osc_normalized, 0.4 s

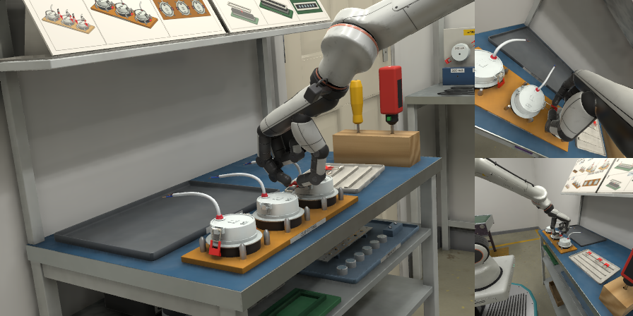R 534 129 62, 4 -12 -99, 99 14 2, 4, tips 24 47 155, 25 81 158, 9 64 89, -15 61 80, -31 59 73. Base. Camera -223 966 372, 72 -66 -22, -69 -72 -9

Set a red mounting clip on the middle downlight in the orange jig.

[0.001, -0.003, -0.017, 0.000, 0.000, 0.000, 1.00, 0.000, 0.000, 0.000, 0.000, 0.000, 0.000, 0.000, 0.000, 0.000, 0.000, 0.000, 0.000, 0.000, 0.000, 0.000, 0.000, 0.000, 0.000]
